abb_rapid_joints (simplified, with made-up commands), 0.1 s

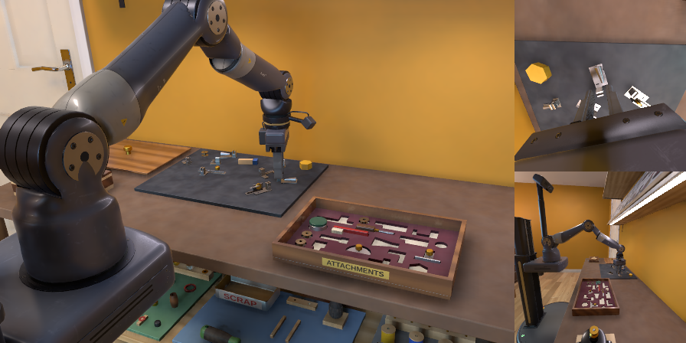R joints 4 72 45 0 62 -112, 682 -45 35, 0 0 -100, -95 -31 0, 24. Torso joints 528. Base. Camera -373 -537 515, 82 43 -38, 44 -89 -6
MoveAbsJ [4.2,72.4,45.2,0.1,62.2,-112.0], v10, fine, tool0;
g_MoveTo 24.0;
Set_torso [528.4];
Set_base [0.0,0.0,0.0];

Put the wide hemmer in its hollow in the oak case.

MoveAbsJ [4.2,73.0,44.9,0.1,61.9,-112.0], v40, fine, tool0;
